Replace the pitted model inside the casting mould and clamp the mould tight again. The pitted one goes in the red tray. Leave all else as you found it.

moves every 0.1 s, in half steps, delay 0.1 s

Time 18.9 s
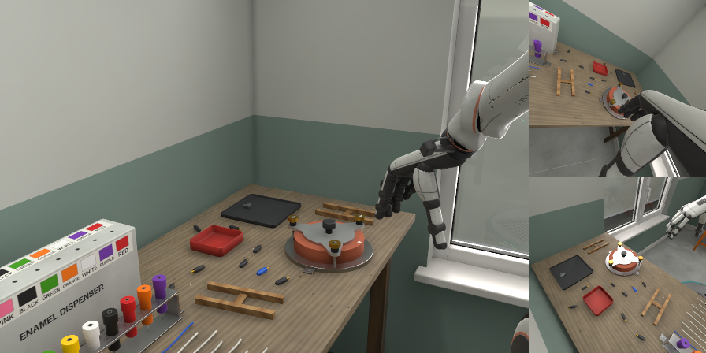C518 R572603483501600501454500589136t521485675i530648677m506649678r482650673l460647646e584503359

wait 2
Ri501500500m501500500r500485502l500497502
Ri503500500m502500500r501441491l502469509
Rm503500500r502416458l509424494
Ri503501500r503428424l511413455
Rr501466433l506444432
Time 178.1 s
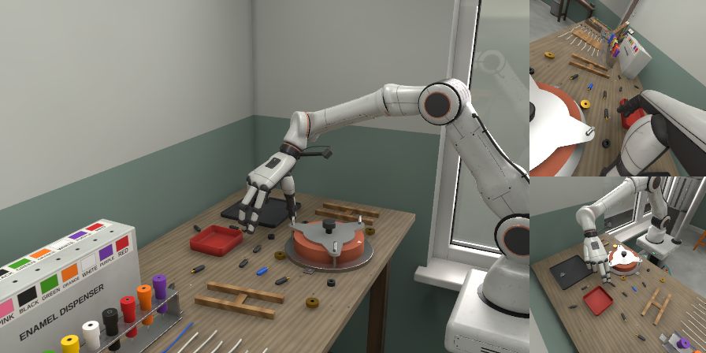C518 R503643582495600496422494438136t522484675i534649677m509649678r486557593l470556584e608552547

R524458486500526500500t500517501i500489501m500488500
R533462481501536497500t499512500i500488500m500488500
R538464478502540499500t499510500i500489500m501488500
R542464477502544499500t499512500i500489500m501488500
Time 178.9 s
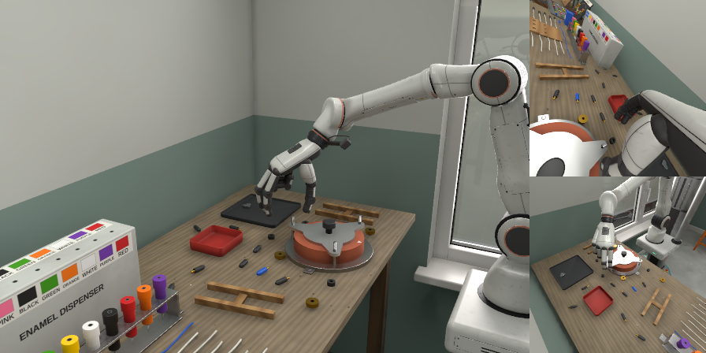C518 R517629574496600499401496489082t521518677i534621678m509621678r486557593l470556584e635536525

R541478478501542497500t500508500i500489500m500488500
R540480477501542497500t500508500i500488500m500488500
R540482477502542496500t501501500i500498500m500498500
R539482479501542495500t500498500i500498500m500499500
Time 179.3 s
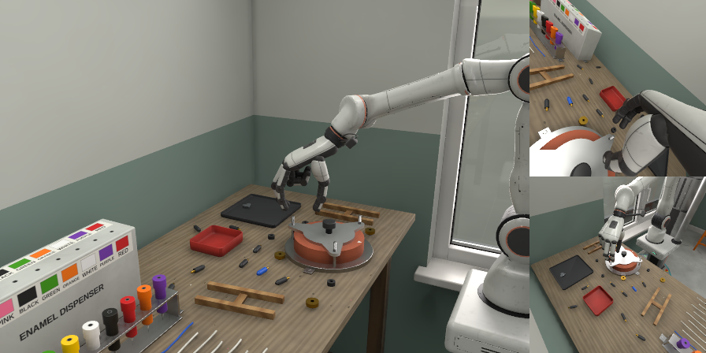C518 R526625569496600500403497522058t521527677i534607678m509605678r486557593l470556584e649534515

R539484479500542496500t500502500i500496500m500497500
R539486479500542496500t500504500
R539488479500542496500t500505500
R537488480500542496500t501516497i499492498m500493498r499501499l500500499
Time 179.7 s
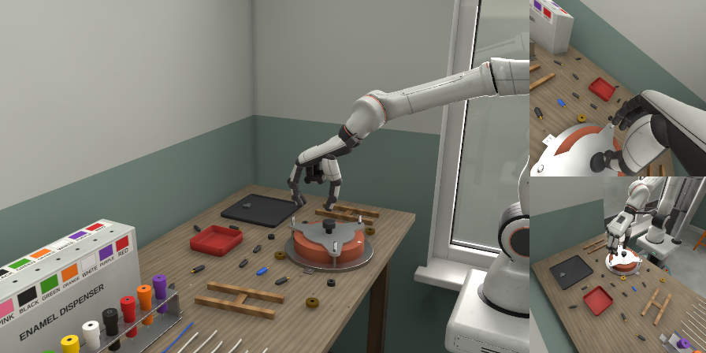C518 R534622565498600500413498549054t521528677i534604678m509603678r486557593l470556584e657534511

R534492483500540496500t500501500i500499500m500499500r499500500l500500501
R531496486501534495500i500501500m500501500
R523502491501524495500r500500501l500500501
R515504494501516497500
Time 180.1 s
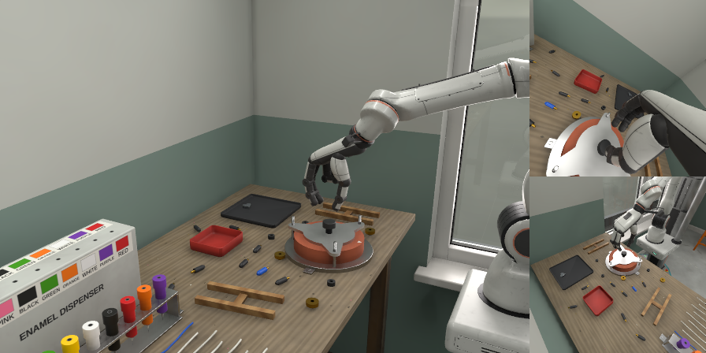C518 R542621560499600500432499573048t521532677i533601678m509601678r486557593l470556585e665535509

hold
R503502501499502498500
R501500502
hold
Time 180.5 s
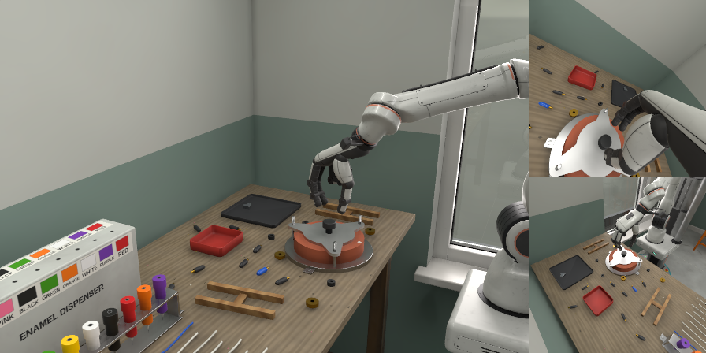C518 R543622560499600500436500577050t521531677i533602678m509602678r486557594l469556585e665535510

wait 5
R501500502
hold
hold
hold
hold
R500500500
hold
hold
hold
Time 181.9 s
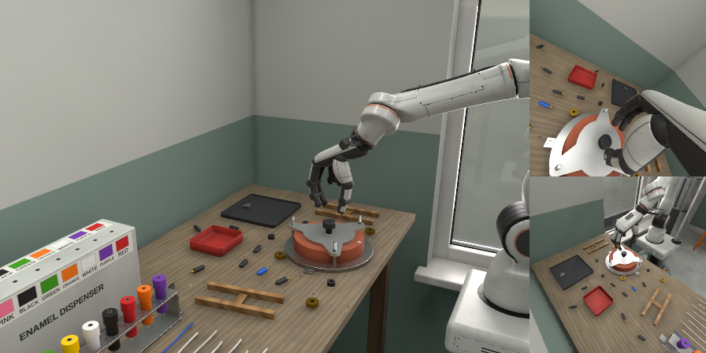C518 R543622560500600500436500577050t521531677i533602678m509602678r486557594l469556585e665535510

R500528500
R500556500
R500566500
R500552500
